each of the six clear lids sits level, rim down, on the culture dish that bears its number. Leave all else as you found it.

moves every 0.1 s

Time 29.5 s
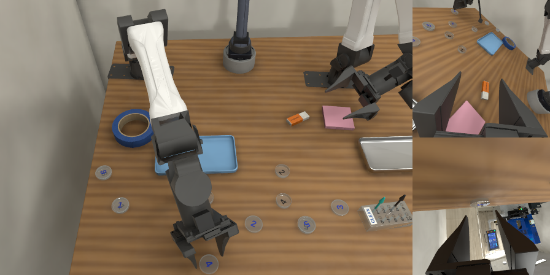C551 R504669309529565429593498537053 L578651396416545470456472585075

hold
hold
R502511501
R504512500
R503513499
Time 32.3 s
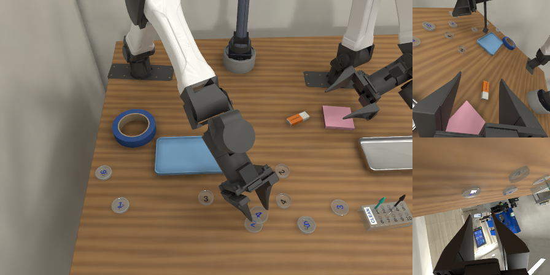C551 R533662332551558436584481551038 L578651396416545470456472585075

R543512536509493499500
R536516530509494501500
R527518521507496502500
R517520515506498503500
R507522510
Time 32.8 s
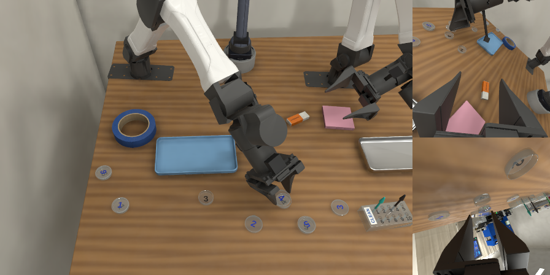C551 R545667343555564446581477554038 L578651396416545470456472585075

R503517506503500502500
hold
hold
R502511503
R504514504501501501500
R505514504
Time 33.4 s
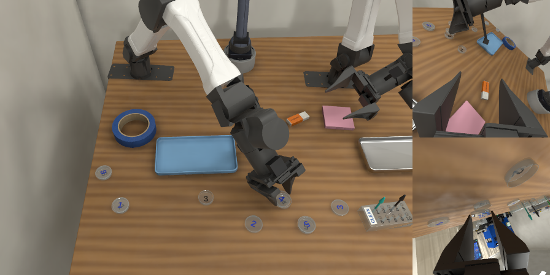C551 R546669344554565447581477554038 L578651396416545471456472585075

R505513504500501502500
R504511504498501505500
R504509503494500508500
R504510503491500512500
R503511503491500514500
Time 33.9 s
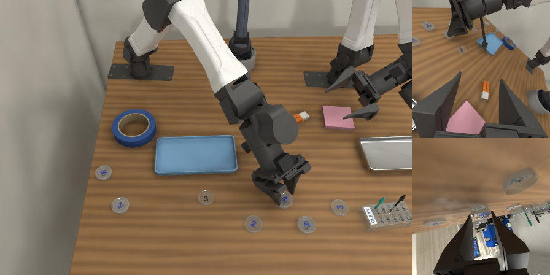C551 R548671345549565442583488555038 L578651396416545471456472585075

R502510502494500510500
R501507500497500505500
hold
hold
R502507501500500501515
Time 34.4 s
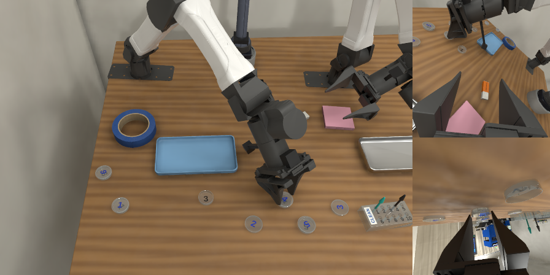C551 R548671345543565438584497555038 L578651396416545470456472585075

hold
R501507500
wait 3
R499491497499500500500
R495477494498500498500
R486472489496500497500
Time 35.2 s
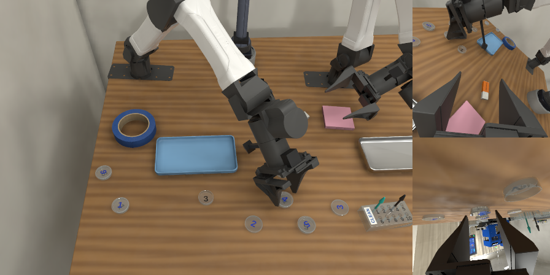C551 R548670344543565437584497555053 L578651396416545470456472585075

R474472481494502495500
R463482472496503497500
R460495467500503500500
R465503470503502503500
R476507476505501504500
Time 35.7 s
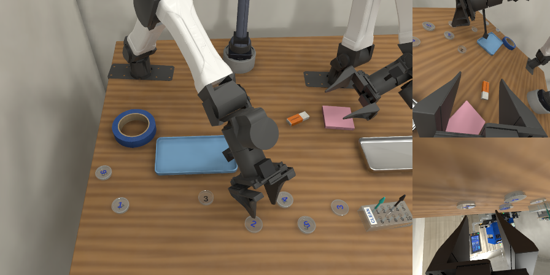C551 R533667334541564435586498551053 L578651396416545471456472585075

R485512484505500504500
R491517493505500503500
hold
R498512501
hold
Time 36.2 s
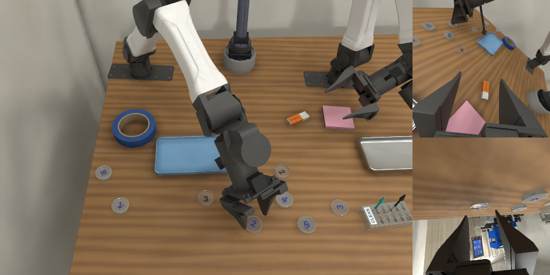C551 R529669330538568437586498551053 L578651396416545470456472585075

hold
R502509500
R504512501502499502500
R504514499
R504514499
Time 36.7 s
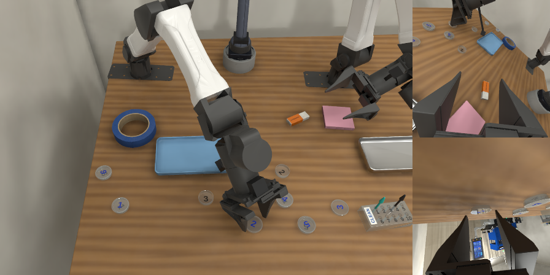C551 R529672330538569438586498551053 L578651396416545471456472585075

R502514501
R501514502501499501500
R501513503
hold
R499513504502500502500
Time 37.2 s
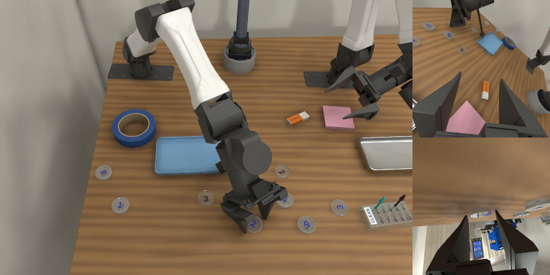C551 R530673330538569438586498551053 L578651396416545471456472585075

R499513504502500502483
hold
hold
R499513504502500502497
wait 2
R500495501500500501500
R502479501498500499500
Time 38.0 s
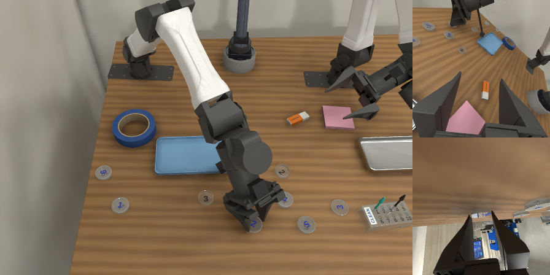C551 R530673330538569438586498551038 L578651396416545470456472585075

R506470509497498495500
R512465519496497491500
R518464531494495487500
R523467537494494485500
R526477542497493486500
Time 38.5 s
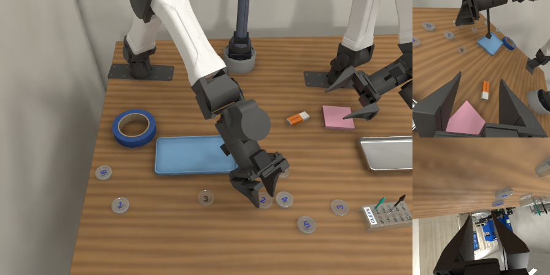C551 R536663341551560438582489557038 L578651396416545471456472585075

R527489545502492489500
R527503547508492495500
R526513545512493500500
R522515537512494503500
R517515528510495504500
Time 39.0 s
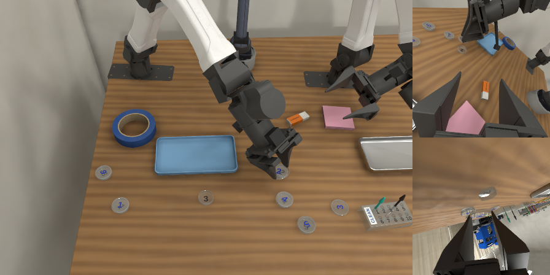C551 R548666360559565452575478562038 L578651396416545470456472585075

R511515517507497503500
R505517511505499503500
hold
R501509504
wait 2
R502509503501500501500
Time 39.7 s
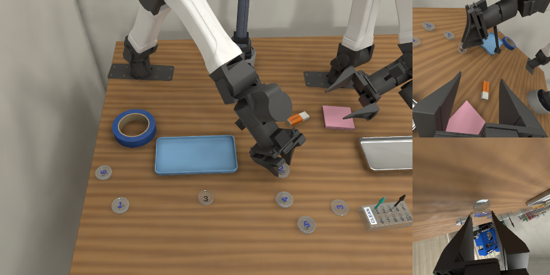C551 R549669363559568456574477563038 L578651396416545470456472585075

R503512503
R503512504500501500500
R503511504500501501500
R503511505497500505500
R503509504494500508500
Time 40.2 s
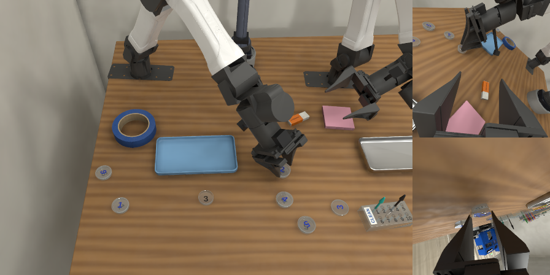C551 R551671364557568454575479563038 L578651396416545470456472585075

R503508503490500511500
R502508502489500512500
R502507502492500509500
hold
hold
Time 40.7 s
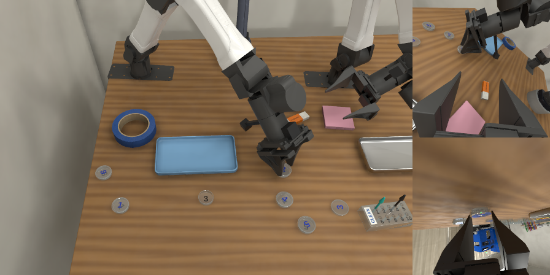C551 R552672365548568445577497564038 L578651396416545471456472585075

hold
R501506500500500501515
hold
hold
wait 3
R501491499499500500500
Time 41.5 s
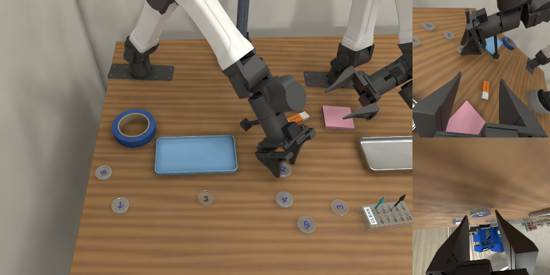C551 R552672365548568445577497564053 L578651396416545470456472585075

R499477498499500499500
R487469500498503499500
R475465501497507498500
R460464501495511496500
R448468501494514495500
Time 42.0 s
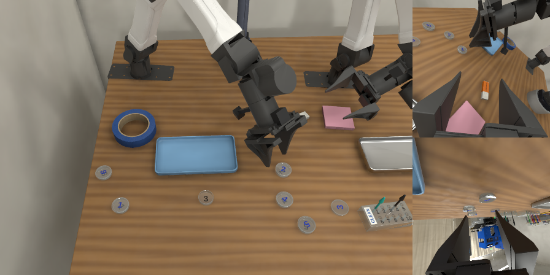C551 R541661365544566439582498557053 L578651396416545470456472585075

R441477502494516496500
R439485503494516497500
R438490505495516497500
R437491505495515497500
R437489504495515498500
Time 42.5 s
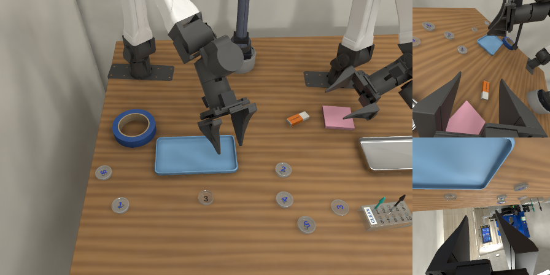C551 R513655368530559425593498536053 L578651396416545470456472585075

R438489504494515498500
R438490505495516498500
R437493506496516499500
R438494506497515500500
R438496507498514500500
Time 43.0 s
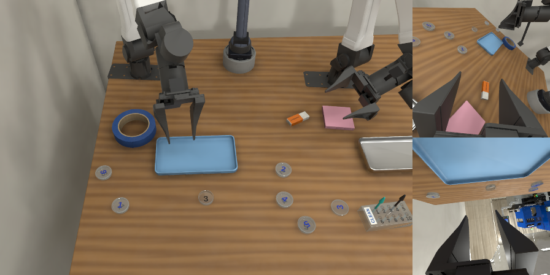C551 R485651370512553416599499513053 L578651396416545470456472585075

R437497507498514500500
R437498507499515500500
R437499508500515500500
R438499509501514500500
R439499509501514500500
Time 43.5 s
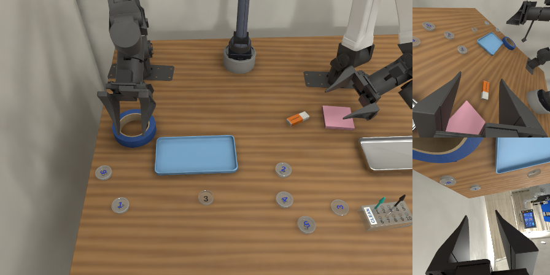C551 R456648373492551414599498489053 L578651396416545470456472585075

R439499509502514500500
R439500508503514500500
R440502508504514499500
R445499506503513499500
R453496504502511499500
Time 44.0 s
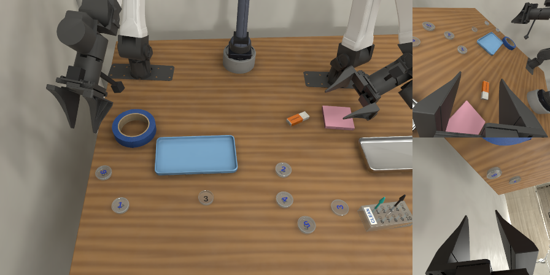C551 R429648376473554420594498467053 L578651396416545470456472585075

R465495502501508499500
R476496501501505499500
R486498501501503499500
hold
hold
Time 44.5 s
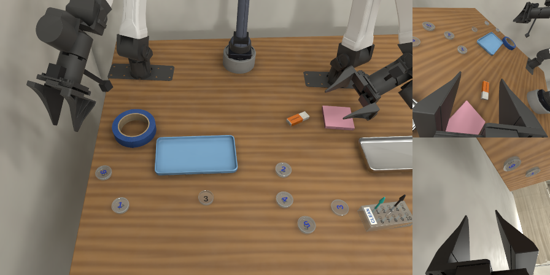C551 R420648377468555423592497460053 L578651396416545471456472585075

hold
L500501495498503496478
L501502489496507491500
L502502482492512484500
L502502477489516479500
L501503473486520474500
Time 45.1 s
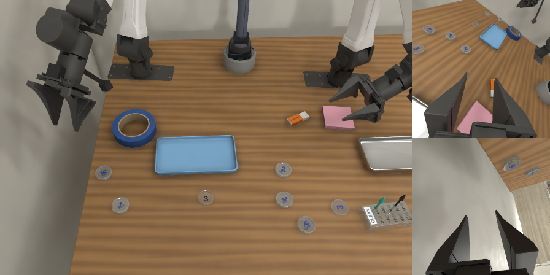C551 R420648377468555423592497460053 L578651391420556476463487592053

L501504470484522471500
L501504468483523469500
L501503468483523469500
L501503468483523469500
L500504467483523469500
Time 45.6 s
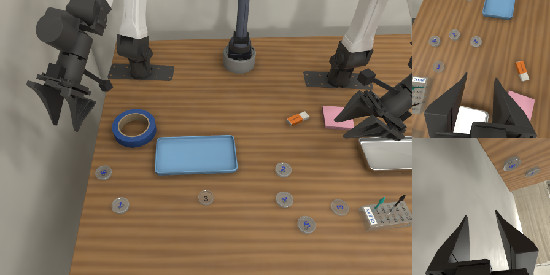C551 R420648377468555423592497460053 L578653376446582481499522598053

L500504467484523469500
L500504467484523469500
L500504467483523469500
L499504466483523469500
L498505466483522470500
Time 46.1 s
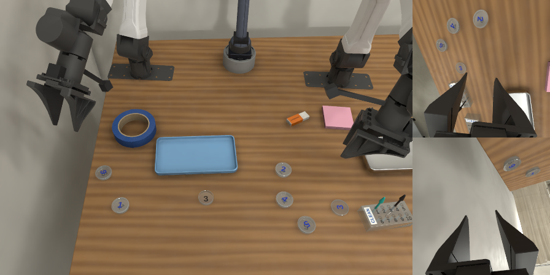C551 R420648377468555423592497460053 L578655362482594470547535581053

L497506466484523469500
L497509469485523470500
L497511470485523470500
L497513469485523470500
L496514470485522471500
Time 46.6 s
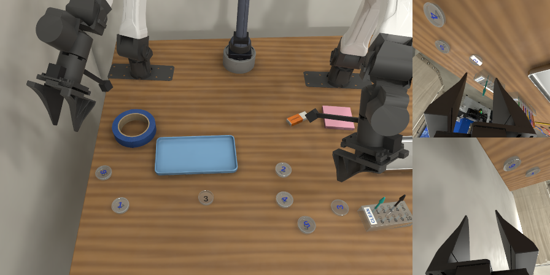C551 R420648377468555423592497460053 L577659348511584447585519549053

L497519477488519474500
L498522484492515479500
L499521491496510486500
L499516496
L500511500499502497500
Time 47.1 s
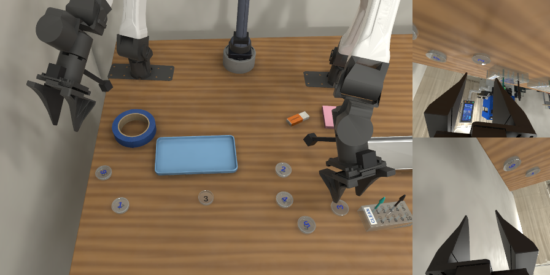C551 R420648377468555423592497460053 L576665340521571433596500529053

L500508501500501498500
hold
L499505502
L499505502
L499509501500500499500
L499513501500499500500
